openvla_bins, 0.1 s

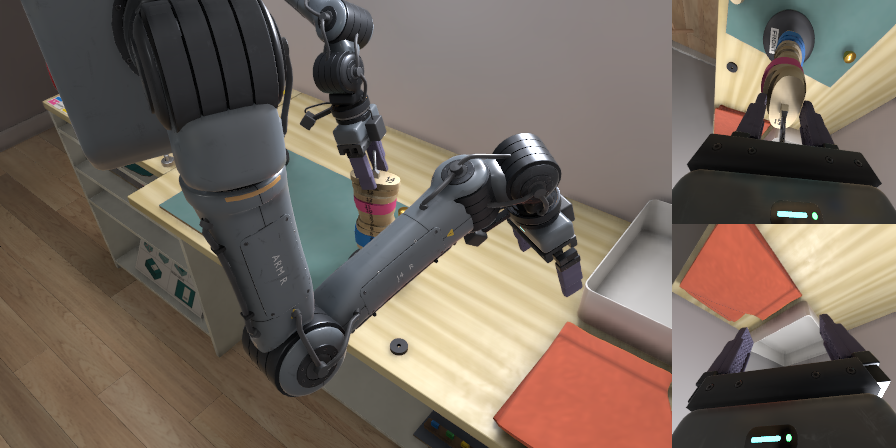R 316 58 908, 39 61 69, -37 -59 72, 94. L 71 -93 1146, 32 79 53, 42 -62 66, 48. Base. Camera 948, -7 -75 -65

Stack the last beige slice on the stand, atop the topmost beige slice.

128 128 128 128 128 128 255 118 122 129 128 129 129 129 128 128 128
